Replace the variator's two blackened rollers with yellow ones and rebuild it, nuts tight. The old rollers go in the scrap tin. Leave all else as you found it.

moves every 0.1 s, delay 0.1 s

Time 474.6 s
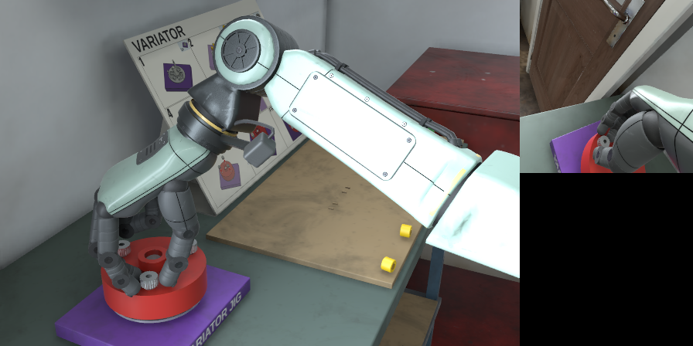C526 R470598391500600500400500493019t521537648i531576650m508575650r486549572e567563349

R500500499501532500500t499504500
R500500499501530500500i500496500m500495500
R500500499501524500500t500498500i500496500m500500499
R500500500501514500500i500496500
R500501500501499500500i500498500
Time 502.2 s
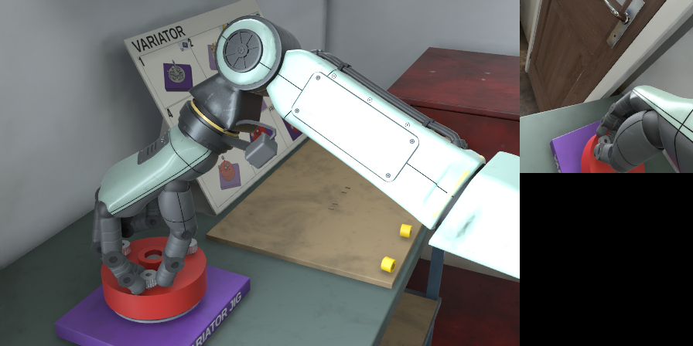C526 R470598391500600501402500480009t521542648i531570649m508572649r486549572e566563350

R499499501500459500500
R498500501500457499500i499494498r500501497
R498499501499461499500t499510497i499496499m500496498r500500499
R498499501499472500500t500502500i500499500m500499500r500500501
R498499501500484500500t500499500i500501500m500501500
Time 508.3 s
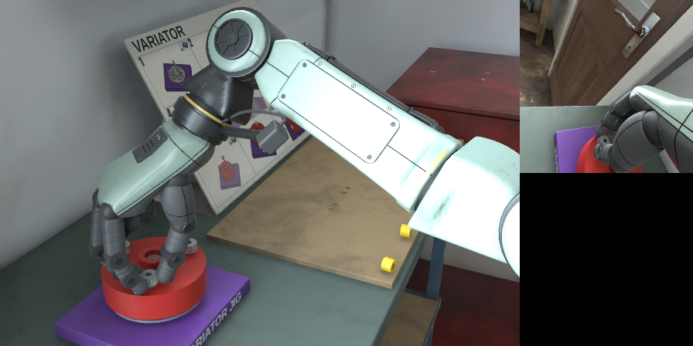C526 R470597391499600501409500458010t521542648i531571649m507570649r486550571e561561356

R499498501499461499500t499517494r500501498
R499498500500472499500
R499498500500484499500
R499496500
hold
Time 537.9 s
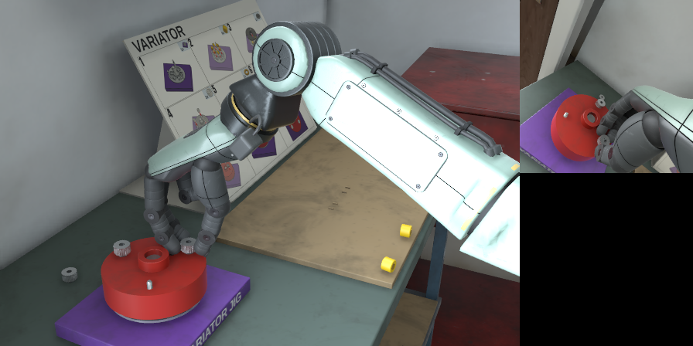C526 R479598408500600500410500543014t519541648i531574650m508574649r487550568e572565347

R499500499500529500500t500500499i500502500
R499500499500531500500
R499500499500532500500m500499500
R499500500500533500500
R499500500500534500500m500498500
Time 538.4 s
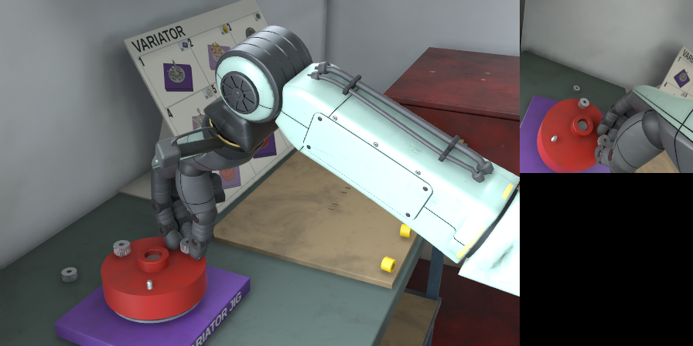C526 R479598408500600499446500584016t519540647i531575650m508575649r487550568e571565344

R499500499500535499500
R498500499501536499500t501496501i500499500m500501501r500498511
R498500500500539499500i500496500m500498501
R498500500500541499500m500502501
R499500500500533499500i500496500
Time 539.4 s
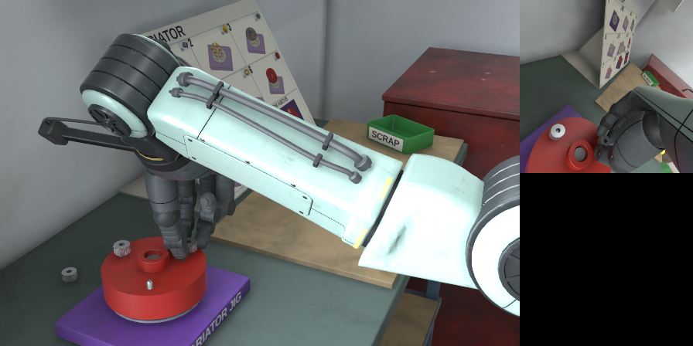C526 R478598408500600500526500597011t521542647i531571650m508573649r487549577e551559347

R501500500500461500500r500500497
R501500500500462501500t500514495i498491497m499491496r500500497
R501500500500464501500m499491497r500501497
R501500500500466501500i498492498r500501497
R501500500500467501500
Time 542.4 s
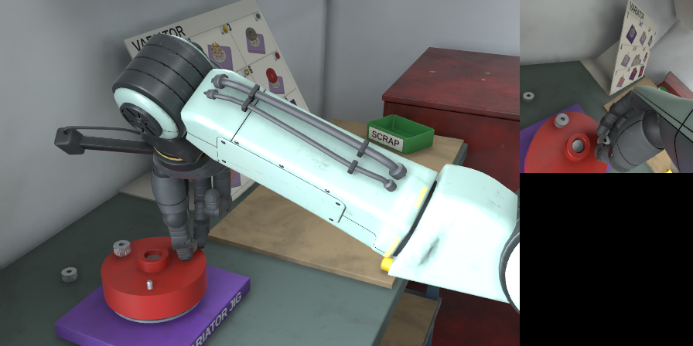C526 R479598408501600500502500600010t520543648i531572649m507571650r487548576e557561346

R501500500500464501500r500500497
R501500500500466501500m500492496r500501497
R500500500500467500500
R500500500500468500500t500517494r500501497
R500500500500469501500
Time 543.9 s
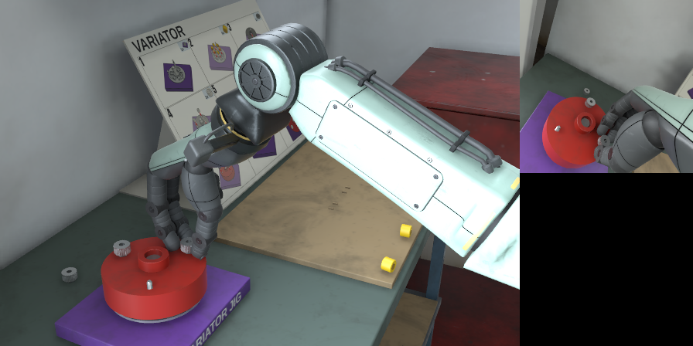C526 R479598408500600500431500572016t520539648i530575649m507575650r487550570e572565344

R499500500501533499500t500498500i500500501m500501500r500499502
R499500499501534499500i500498500
R499500499500535499500i501499500r500499504
R499500500500537499500t500503500i501499500m501497500r500499508
R499500500500540499500t500504500i501497500m501495500
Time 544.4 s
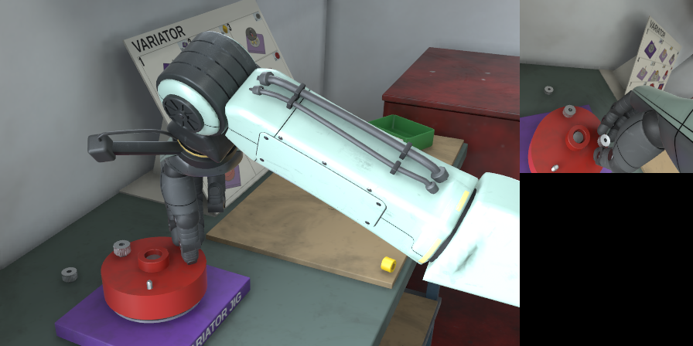C526 R479598408500600500489500599019t519537648i530575649m507576650r487549573e564564344

R499500500500538499500m501495500r500500505
R499500500500528499500t500504500i500496500m500500499
R499500500500517499500t501500500i499500500m500498499
R500500500500508499500t501507498i499498499m499494498r500500498
Rt502513496i499495498m499490497r500500496
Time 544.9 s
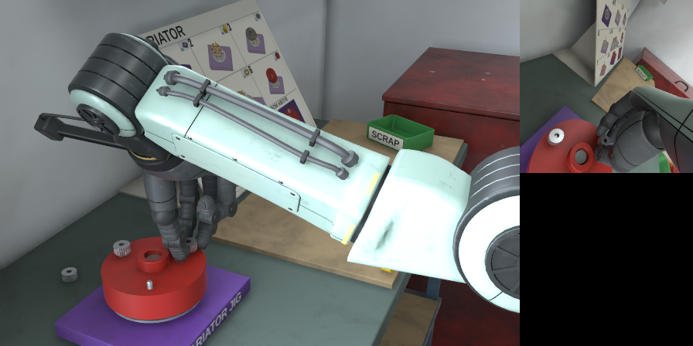C526 R478598408500600500540500592014t519540649i531573650m508574650r487548580e549558348

Rt502515495i499494498
Ri499493498m500491496r500500496
R500499500500498500500t501515495r500500497
R500499500500490500500r500500497
R500500500500481500500r500501497
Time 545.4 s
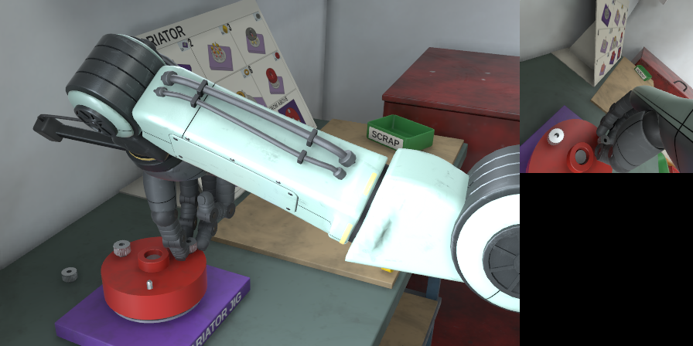C526 R478598408500600500538500593010t520542648i531572649m508572650r487548574e549558348

R501500500500470500500
R501500500500463501500t501516495i499493498r500501497
R501500500500463501500m500491496r500501497
R501500500500464501500r500501497
R500500500500465501500r500501498
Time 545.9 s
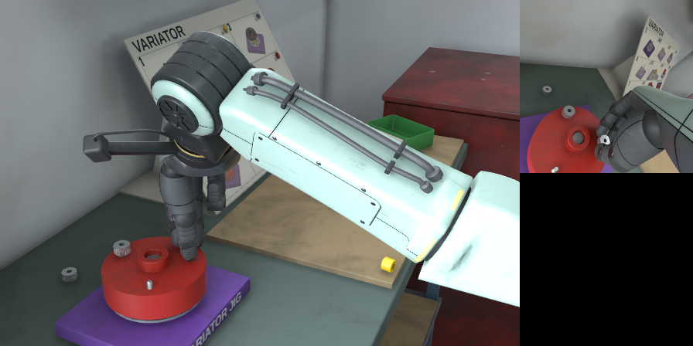C526 R479598408501600500477500597010t520542648i531571649m508571650r487550569e563563344

R500500500500467500500
R500500500500469500500t501517494r500501499
R500500500500469501500
R500500500500469501500
R500500500500469500500t501514495i499495498m499493497
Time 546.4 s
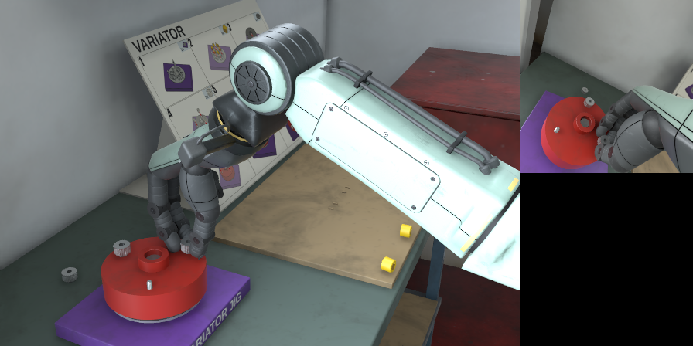C526 R479598408500600500425500566010t520542648i531571649m508571650r487551568e572565344

R500500500500475500500t500505498i499498499m500497499
R500500500500484501500t500499500i500501500m500501500
R500500500499498500500
R500500499499512500500i500501500m500501500
R500500499500523500500t500499500i500501500m500501500
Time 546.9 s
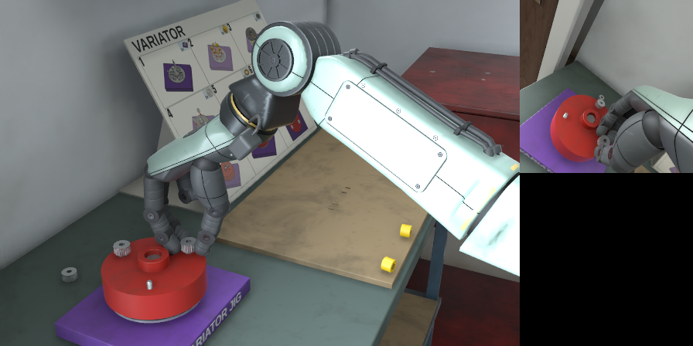C526 R479598408500600500410500543013t519540648i531572649m508573650r487551567e572565347

R500500499500530500500t500498500i500503500m500503500
R499500499500532500500i500503500
R499500499501532499500m500502499
R499500500501533499500i501500500
R499500500500534500500i500499500r500500501
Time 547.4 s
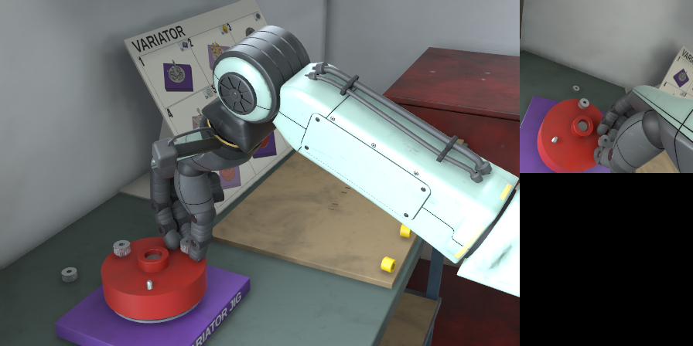C526 R479598408500600500447500585018t519538648i531575649m508576650r487551567e571565344

R499500500500536500500t500499500i500499500r500498505
R499499500500537499500t500501501i499500501m500499501r500497512
R499500500500539499500t500504501i499497501m500496501
R499500500500540499500t500504500i499496500
R499500500500532499500t501506500i500494500m500494500
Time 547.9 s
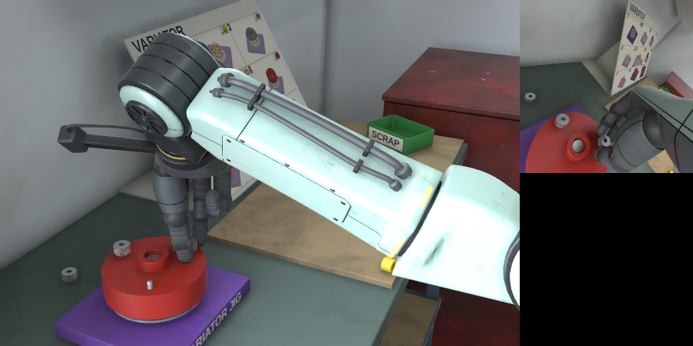C526 R479598408499600500515501599015t519540649i531574650m508575650r487548579e558562345

R499500500500519499500t501502499i500498499m500498499
R500500499500502499500t501508498i499496499m500495498r500500499
R501500499500487499500t502515495i499494497m499492496r500500497
R501500499500474499500t502520493i498491497m499489495r500500496
R501500500500464500500
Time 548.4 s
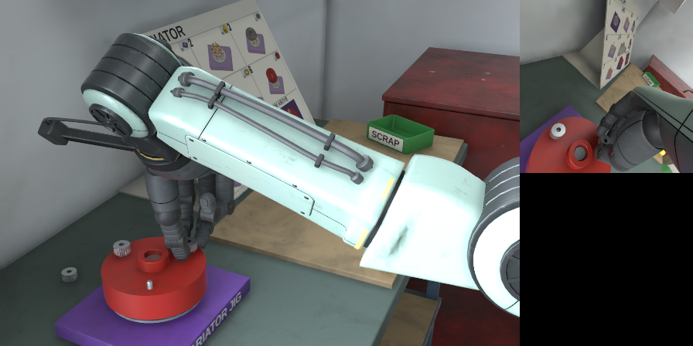C526 R478598408500600500524500597010t520543649i531571650m508573650r487548578e552559347

R502500500500461500500i498491497r500500497
R502500500500463501500r500500497
R501500501500465501500t500517494r500500497
R501499501501466501500r500501497
R501499501501467501500r500501497
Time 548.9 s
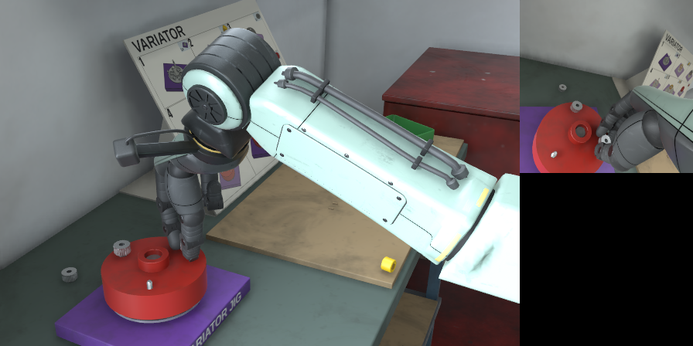C526 R479598408501600500457501590009t520543648i531571650m508573650r487548573e567564344

R501500501500468501500
R501500501500468501500r500501497
R500499501500468500500t499517494m500491496
R500499501500473500500t500508498i499496499m500496499r500500499
R500499502500480501500t501500500i500501500m500499500r500499502
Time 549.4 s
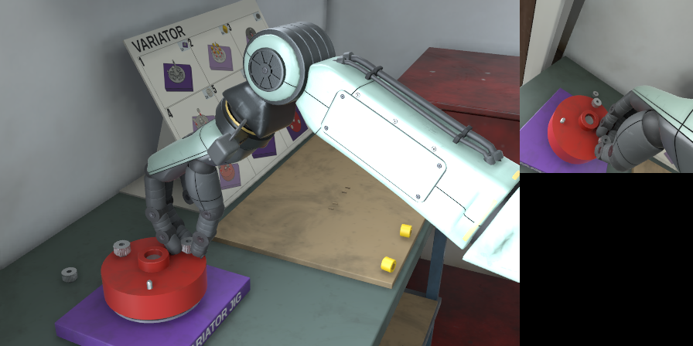C526 R479598408501600500413500549009t520543648i530570650m508573650r487550569e572565346

R500500501500493501500t501500500m500501500
R500500500500509500500t500500499i500501500
R500500500500521500500i500501500m500502500
R499500500500528500500t499499500i500501500m500502500
R499500499500531500500t500497500i500503500m500504500
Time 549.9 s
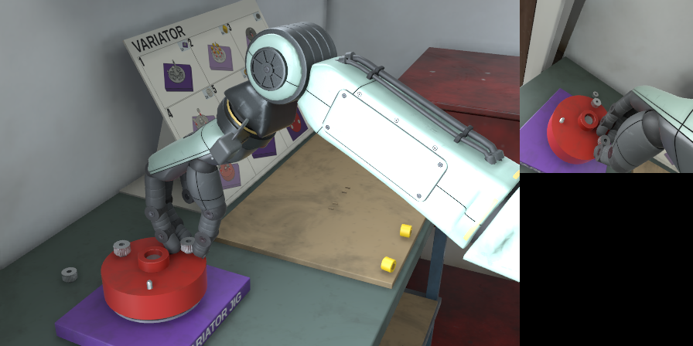C526 R479598408500600500418500558014t520541648i531573650m508575650r487549571e572565346

R499500499500532500500i500504500m500503500
R499500500500532500500i500502500m500501500
R499500500501533500500m500499500r500500501
R499500499501534499500t500499500r500500504
R499500499500536499500t499500500i500499500r500499509
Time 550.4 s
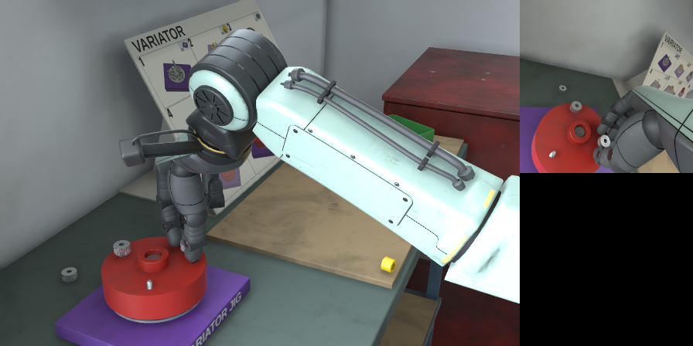C526 R479598408499600500468500595019t520538648i531576650m508577650r487549571e568565343

R499500500500538499500t499503500i500496500m500496500
R499500500500541499500i500495500m500495500
R499500500500535499500t500504500i500495500m500494500
R499499500499523499500t500504501i499500500m500498500
R500499500499507499500t500499500i500499499
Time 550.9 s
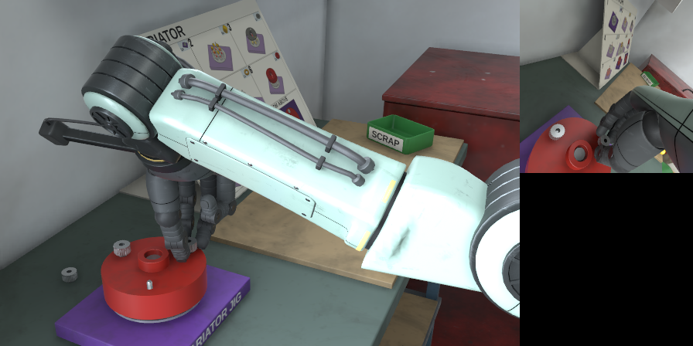C526 R478598408499600501534500594013t519540649i531572650m508573651r487548580e552559347

R500500499500491499500t501506498i499495499m500495498r500500499
R501500499500477500500t502513495i499491497m500492496r500500496
R501500500500466500500t502516494i498490497m500490495
R501500500500462500500t501516494i498490496r500500496
R501499499500462500500i498491497r500500497
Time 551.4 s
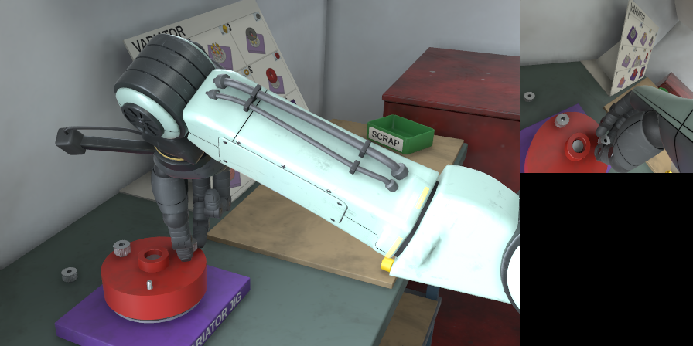C526 R479598408501600500500500600010t520542648i531571650m508572650r487548576e558561346

R501499500500464501500r500500497
R501499500500466501500r500501497
R501499500500467501500r500501497
R500499500500468501500
R500499500500468501500r500501497
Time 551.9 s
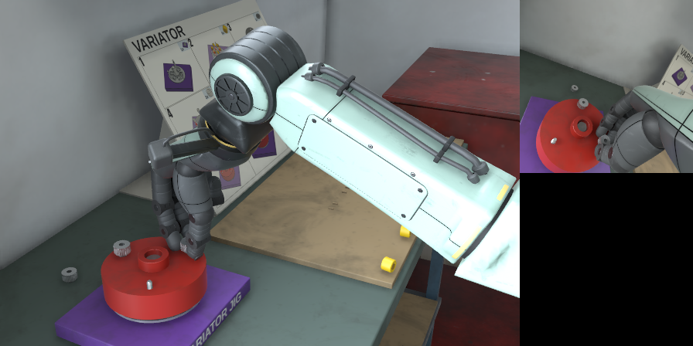C526 R479598408500600500439500579010t520542648i531571650m508572650r487549571e571565344

R500499500500468500500
R500499500500471500500t500510497i499495498m500495498
R500499500500478501500t500502500i500499500m500499500r500499501
R500499500499489501500t501500500i500501500m500501500r500499502
R500500500499505500500t500500499i500501500
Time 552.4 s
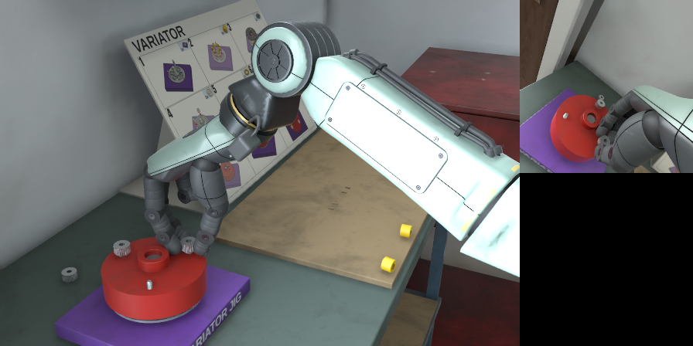C526 R479598408500600501408499539012t519541648i531571650m508572650r487549570e572565347

R500500499500518500500t500500499i500501500m500501500
R500500499500526500500t500500499i500502500m500501500
R500500499500530500500t500498500i500503500m500503500
R500500500501532499500m500502499
R499500500501532499500t500499500
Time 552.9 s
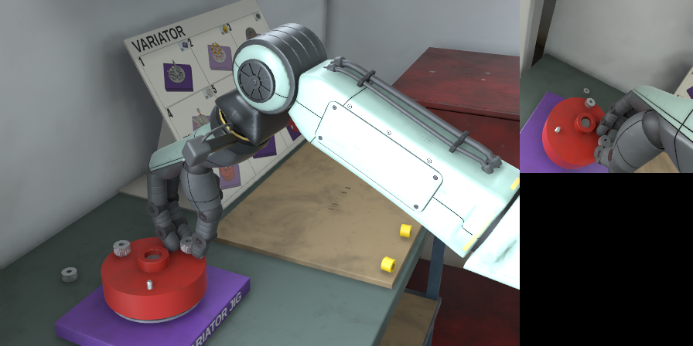C526 R479598408500600500432500573017t519539648i531574650m508575650r487549571e572565344

R498499500500533500500
R499500499500534500500t500499500i500501500r500500504
R499500499500536499500t500498501r500499506
R499500500500538499500t500500501i500497500m500498500r500499508
R499500500500540499500t500502501i500495500m500496501
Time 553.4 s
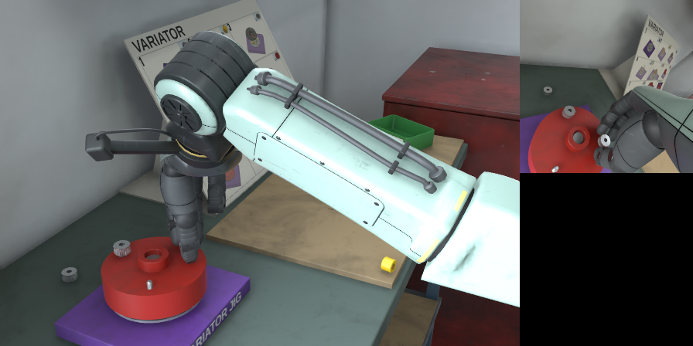C526 R479598408499600500491500600020t519537648i531576650m508576649r487548576e564563344

R499500500500537499500t500504500i500495500
R499499500500527499500t500504500i499500500m500495500
R500499500500515499500t500504500i500501500m500500499
R501500499500506499500t500504500
R500500499t501504499i500495499m500496498
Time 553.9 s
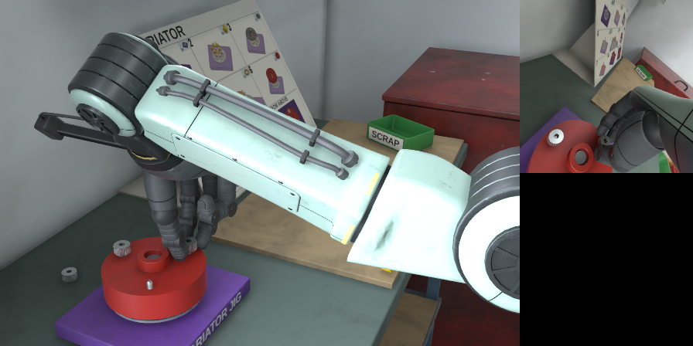C526 R478598408499600500540500591014t519541649i531573650m508574650r487548580e549558348

R500500500t501510496i499491497m500491497r500500497
Rt501511496i498490497r500500496
R500500500500497500500t501512496
R500499500500490500500t501511497i498493498r500500496
R500499499500480500500m499494498
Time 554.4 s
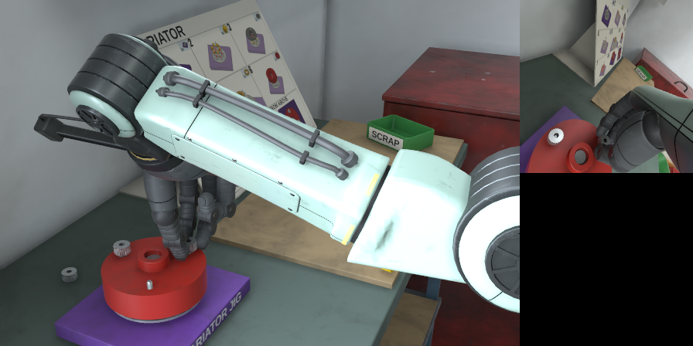C526 R479598408500600500537500593010t520542648i531571650m509572650r487548576e549558348

R500500499500469500500t501512496r500500497
R501500500500463500500r500501497
R501500500500462501500t501514495i499491497m500493497r500501497
R501500500500464501500t501516495m500492497r500501497
R501500500500466501500t501517494i498490497r500501497
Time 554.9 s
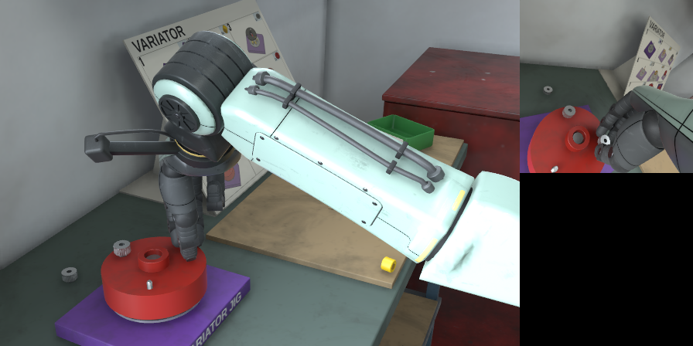C526 R479598408500600500476500597010t520542648i531571650m508572650r487549571e563563344

R500500500500467501500
R500500500500468500500r500502498
R501500500500469500500
R501500500500469501500
R500500501499470500500t501513496i499493498m500494498
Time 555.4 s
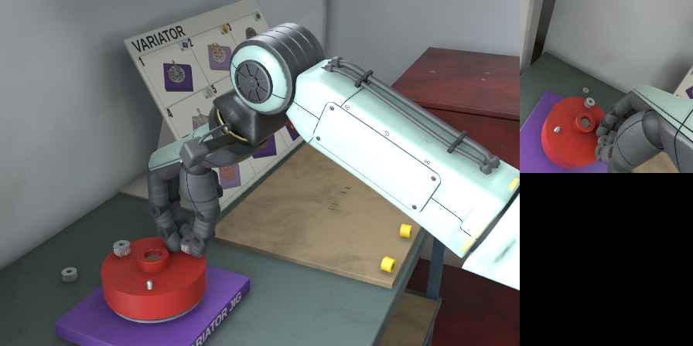C526 R479598408500600501424500565010t519542648i531571650m508571650r487551568e572565344

R500500501499476500500t500504499i500498499m500498499
R500500500500485500500t500499500i500501500m500501500
R500500500500500500500
R500500499500514500500i500501500m500501500
R500500499500524500500t500500499i500501500m500501500
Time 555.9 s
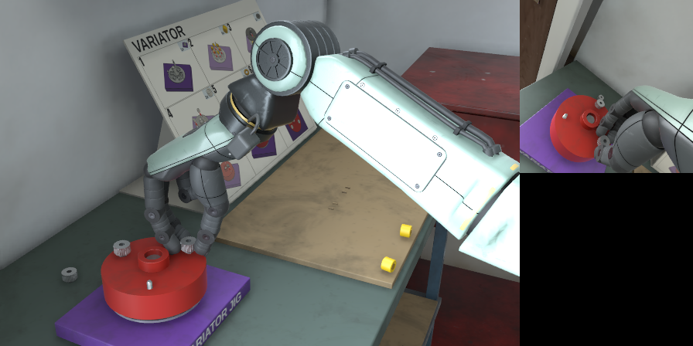C526 R479598408500600500410500544013t519540648i531572650m508573650r487551567e572565347

R500500499500529500500t500498500i500503500m500503500
R499500499500531500500t500497500i499504500m500503500
R499500500500532500500t500498500m500503500
R499500500501533500500i500501500m500501500
R499500500501534499500i500501500r500498505
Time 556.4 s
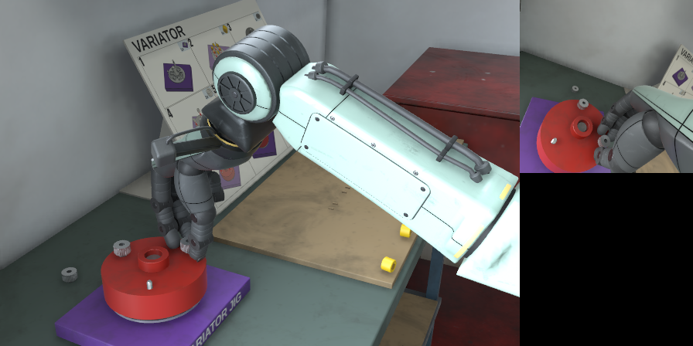C526 R479598408499600500449500586020t519538648i530576650m508577650r487551567e571565344

R499500500500535499500t500499501r500497508
R499499500500537499500t500500501i500497500m500497500r500498511
R499500500500540499500t500503501i500494500m500494500r500499508
R499500500500540499500t501505500
R499499500500530499500t501506500i500494500m500494500
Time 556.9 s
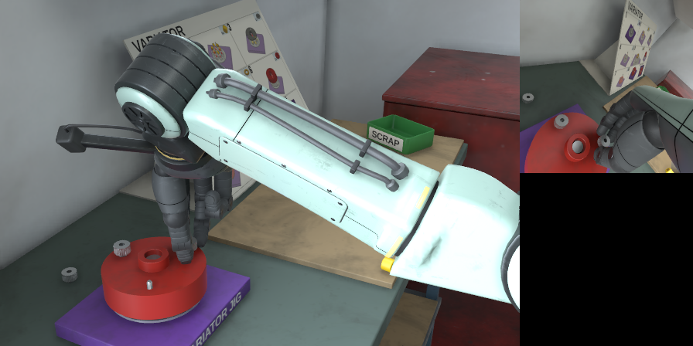C526 R479598408499600500517500598015t519538649i531573650m508573650r487548579e558561346

R499499499500517499500t501506499i500500499m500500499
R500500499500501499500t501506498i500496498m500495497r500500499
R501500499499485499500t501513495i499493497m500491495r500500497
R501499500499472500500t502518494i498489497m499488495r500500496
R501500500500464500500t501517494
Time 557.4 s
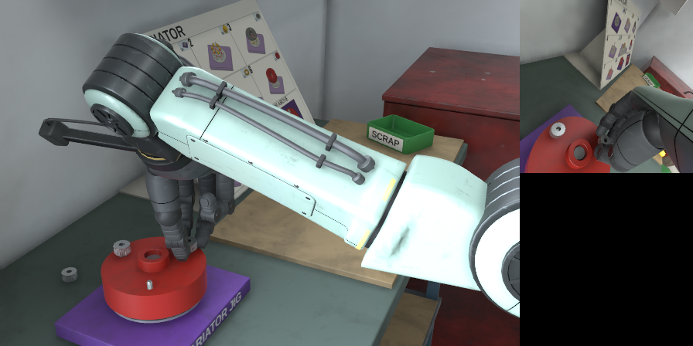C526 R479598408500600500523500597010t520542648i531571650m508573650r487548578e552559347

R501499500501462500500r500500497
R502499500500463501500m500490496r500500497
R501499500500464501500r500500497
R501499500500466501500t500517494r500501497
R501499500500468501500r500501497
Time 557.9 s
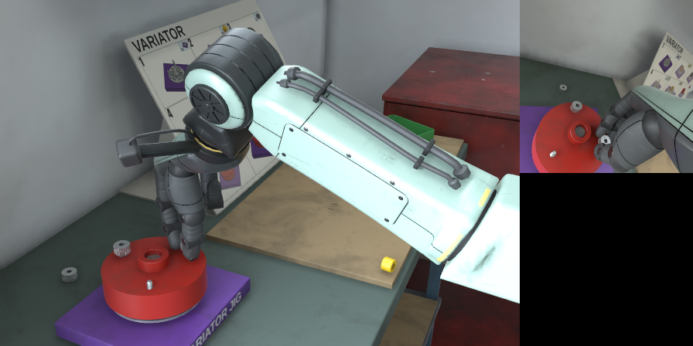C526 R479598408501600500455500589009t521542648i531570650m508571650r487548573e568564344

R501499500500468500500
R501499500500468500500t499517494r500501497
R501499501500469501500t499515495i499492497m500491496
R501499501500474501500t500507498i499496499m500496498r500500499
R500499501500481501500t501500500i500501500m499500500r500499502
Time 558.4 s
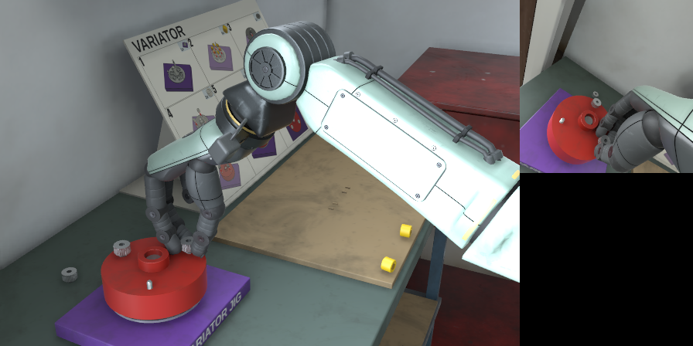C526 R479598408500600501413500549009t520542648i531570650m508572650r487550569e572565346

R500499500499495500500m500501500
R500500500499510500500t500500499i500501500
R500500500500521500500t499500500i500501500m500501500
R500500499500528500500t499499500i500502500m500502500
R499500499500531500500t500497500i499504500m500504500
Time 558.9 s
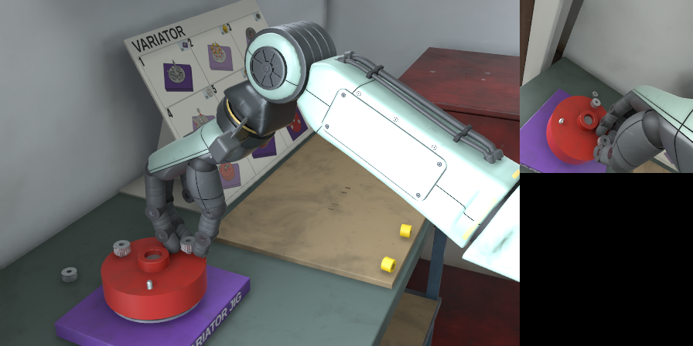C526 R479598408500600500419500558014t520540648i531573650m507574650r487549571e572565346

R499500499501532500500
R499500500501533499500m500502500
R499500500500533499500t500499500i500501500r500500504
R499500499500534500500t499499500r500499506
R499500500500536500500t499500500i500498499m501498499r500499508
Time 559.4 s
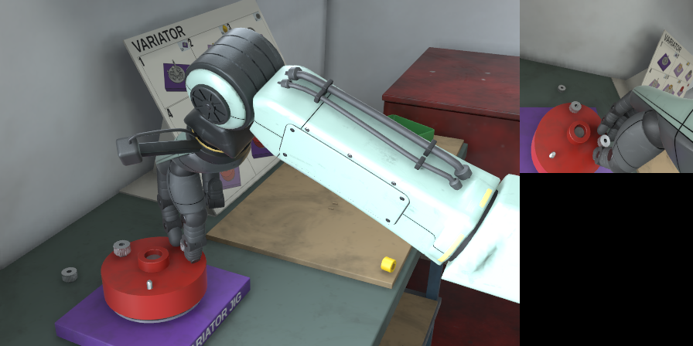C526 R479598408500600500469500595020t521537648i530576650m508577650r487549573e568564344

R499500500500539499500t499504500i500494499m501495499
R499499500500540499500i500495500m500494500
R499499500500533499500i500496500
R499500499499522498500t500504500i500502500m500501500
R500500499499506499500t501504499i500498499m500497498
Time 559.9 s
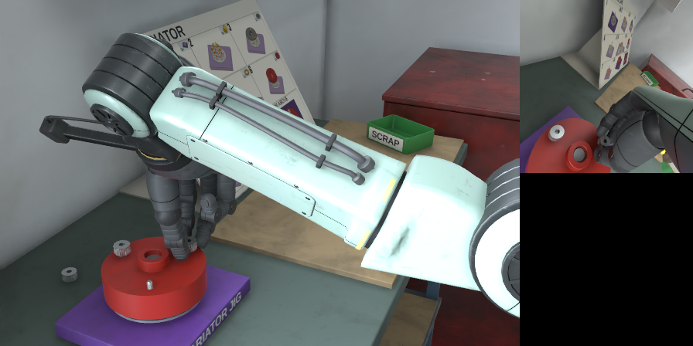C526 R478598408499600501535500594013t519540649i531572650m508573651r487548579e552559347

R501500500500490499500t501510497i499494498m500493497r500501497
R501500500500476499500t501511497i499492498m500491497r500500496
R501500500500465500500t501512496i499492498
R501499500500461501500t501513496m500493497r500500497
R501500499500463501500t501515494i498492497m499492496r500500497
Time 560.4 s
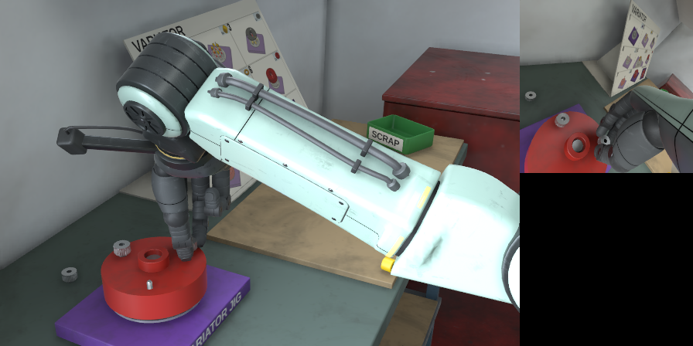C526 R479598408501600500498500600010t520542648i531571650m508572650r487548576e558562346

R501500500500465500500t500516494r500500497
R500500500500466500500r500501497
R501499500500467501500r500501497
R501499500500468501500
R501499501500469501500r500501497
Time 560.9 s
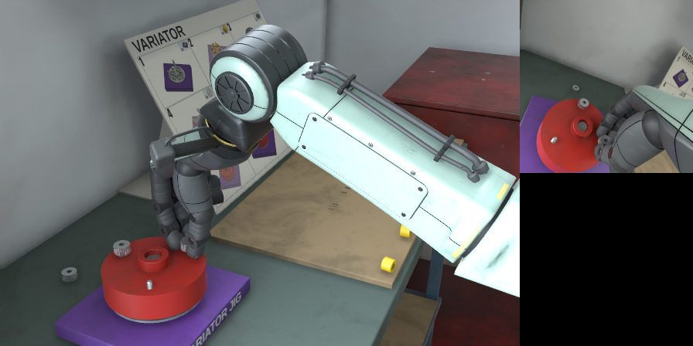C526 R479598408501600500437500578010t520542648i530571649m507571649r487549571e571565344

R500499501499469501500
R500499501499472501500t500509497i499495498m500496498r500500499
R500499501500478500500t500501500i500499500m500499500r500499502
R500499500500490500500t500499500i500501500m500501500
R500499500499506500500i500501500m500501500
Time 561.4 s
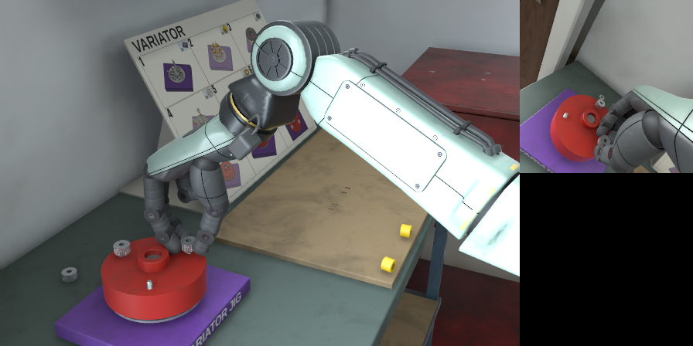C526 R479598408500600501408500539012t521541648i530572650m507572650r487549570e572565347

R500500499499519500500i500501500m500501500
R500500499500527500500t500500499i500501500m500501500
R500500499501531500500t500499500i500502500m500502500
R499500499501532500500
R499500499500532500500t500499500m500501499
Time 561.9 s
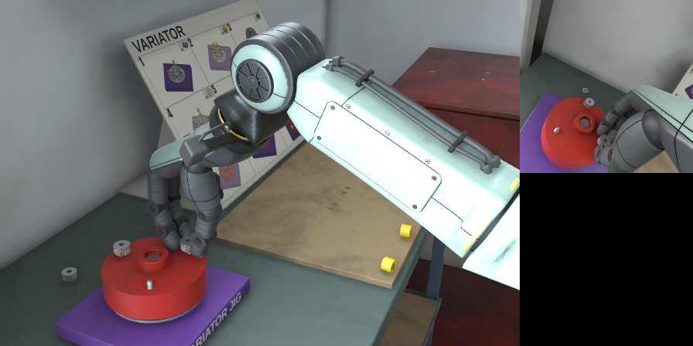C526 R479598408500600500433500574016t520539648i531574650m507574650r487549571e572565344

R499500500500533500500
R499500500500534499500r500500502
R499500499500535499500t500498501i500501500m500501501r500499505
R498500500500538499500t500501501i500497500m501499501r500499509
R498500500500541499500t500502501i500496500m501497501
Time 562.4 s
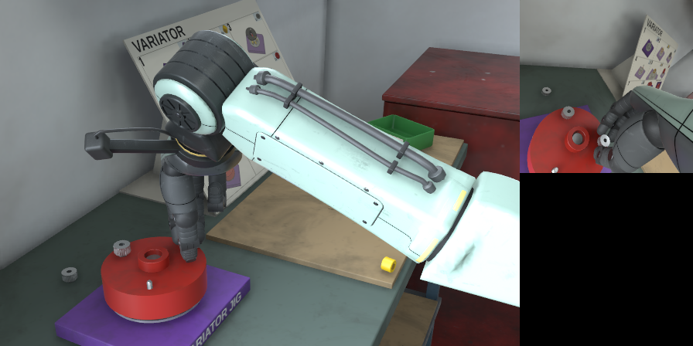C526 R479598408499600500492500600018t520538648i530575650m507575649r487548574e564563344

R499499500500536499500t500504500m501495500
R500500500500525499500t500505500i500501500m500495500
R500500499500514499500t499500500i500499500m500499499
R500499499499506499500t501506498i500497499m499496498r500501499
Rt501513496i499492498m499493497r500500496
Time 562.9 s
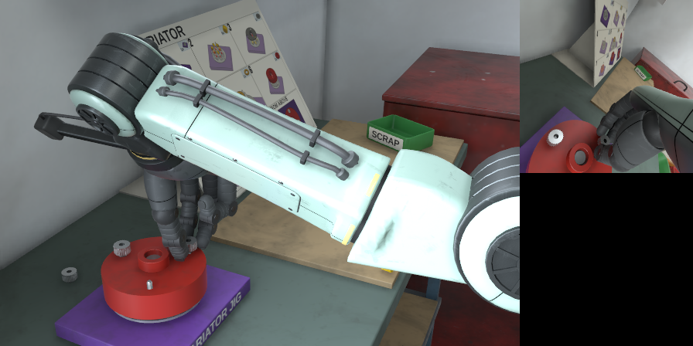C526 R479598408500600501541500591014t520540649i531573650m508574651r487548580e549558348

R500500500m499493497
Rt501512496i498492498m500493497r500500496
R500500500500496500500t501513496r500500497
R500500500500488500500m500493497r500500497
R501500500500479500500i499492497r500500497
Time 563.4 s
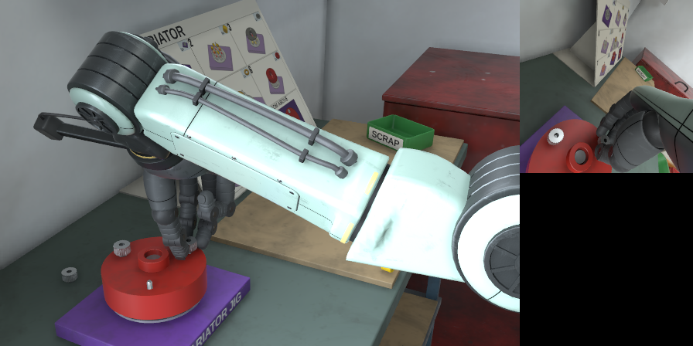C526 R478598408500600500536500593010t520542648i530571650m508572650r487548575e549558348

R501500500500469500500t501514495r500501497
R501500499500463500500t502516495i499491497m500492497r500501497
R501500499500462501500t502518494i498491497r500501497
R501500500500464501500r500501497
R500500500500466501500
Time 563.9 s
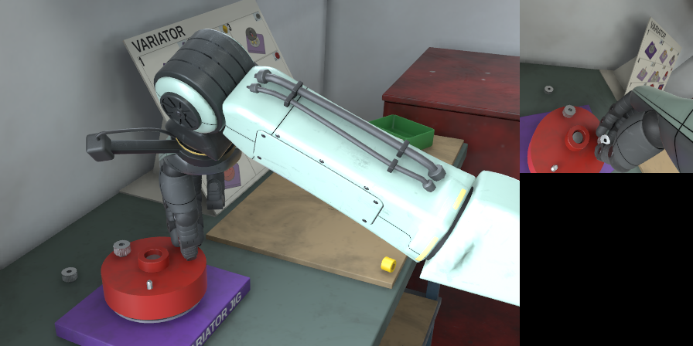C526 R479598408501600500475500597010t520543648i531571650m508572650r487550570e564563344

R500500500500467501500r500501498
R500500500500468501500
R500500500500469501500
R500500501500469500500
R500500501500470500500t501512496i499493498m500494498r500501500
